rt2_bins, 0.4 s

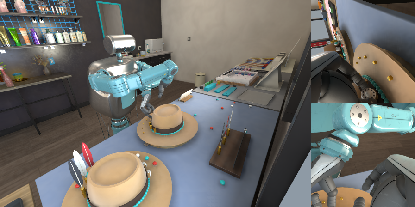R 482 -136 959, -17 -30 -94, -37 90 -22, 7, tips 18 31 106, 18 63 108, 6 43 74. L 462 -199 868, 75 -17 -64, 27 96 8, 10, tips 16 -29 124, 16 -63 126, 7 -45 62. Base. Camera 802 -886 1320, -38 82 -44, 92 39 -6

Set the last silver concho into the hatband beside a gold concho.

0 128 128 128 128 128 128 236 128 128 128 128 128 128 128 128 128 127 128 124 122 131 128 255 128 128 128 128 128 128 128 128 128 128 128 128
